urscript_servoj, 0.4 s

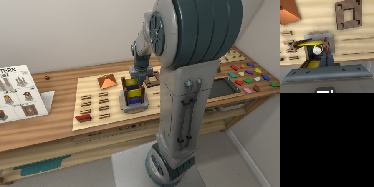R joints -12 8 -15 124 2 43 0, 457 -12 170, 9 -1 -100, -6 -100 1, 3. Torso joints 527. Camera -4 128 682, 60 -18 -78, -29 -96 0
servoj([-0.2162, 0.1448, -0.2582, 2.1647, 0.0409, 0.7424, -0.0056])
rq_move(248)
set_torso([0.527])

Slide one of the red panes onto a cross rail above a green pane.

rq_move(204)
